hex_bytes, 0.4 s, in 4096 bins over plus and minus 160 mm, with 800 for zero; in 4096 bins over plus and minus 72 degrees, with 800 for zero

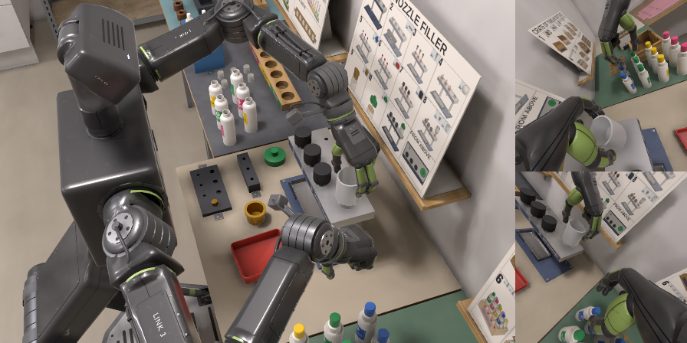R 115 894 570, -1 100 0, 81 1 59, 45, tips 15 17 124, 24 77 125, 7 77 125, -10 40 65, -21 39 59. L 151 898 786, -1 100 1, -58 -1 81, 62, tips 15 -8 124, 24 -85 125, 6 -85 125, -10 -40 63, -21 -39 57. Base. Camera 1151, -4 74 67, 100 5 0

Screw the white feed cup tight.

7FD8048028008008008778008008008008008008008008008008008008008008008097FB8007F68083FF59080080080080080080080080080080180081E7FE801822800800800
